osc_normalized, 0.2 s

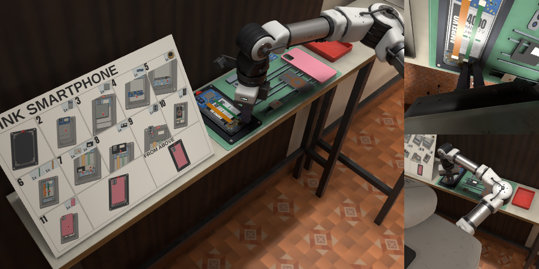R 648 244 27, 0 0 -100, 58 -81 0, 8. Base. Camera 94 782 783, 55 -40 -74, -58 -81 1

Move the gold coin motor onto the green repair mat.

[0.000, 0.000, 0.000, 0.000, 0.000, 0.000, 0.85, 0.000, 0.000, 0.000]
